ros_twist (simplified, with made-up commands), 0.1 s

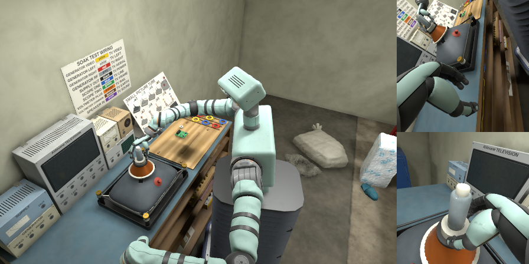R 533 62 1006, -12 55 -82, 96 28 5, 43, tips 12 12 104, 20 66 105, 5 69 105. L 378 465 953, -1 0 -100, -37 93 0, 36, tips 13 -15 104, 20 -63 106, 6 -64 105. Base. Camera 133 874 1868, 12 -77 -63, -99 -16 0

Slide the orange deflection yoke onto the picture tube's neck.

right_twist: {linear: {x: 0.000, y: 0.000, z: 0.000}, angular: {x: 0.00, y: 0.00, z: 0.00}}
right_gripper: {position: 0.046}
right_thumb: {thumb_x: 0.002, thumb_y: -0.080, thumb_z: 0.002}
right_index: {index_x: 0.003, index_y: 0.054, index_z: 0.002}
right_middle: {middle_x: 0.001, middle_y: 0.052, middle_z: 0.001}
left_twist: {linear: {x: 0.000, y: 0.000, z: 0.000}, angular: {x: 0.00, y: 0.00, z: 0.00}}
left_gripper: {position: 0.036}
left_thumb: {thumb_x: 0.000, thumb_y: 0.000, thumb_z: 0.000}
left_index: {index_x: 0.000, index_y: 0.000, index_z: 0.000}
left_middle: {middle_x: 0.000, middle_y: 0.000, middle_z: 0.000}
cmd_vel: {linear: {x: 0.000, y: 0.000}, angular: {z: 0.00}}
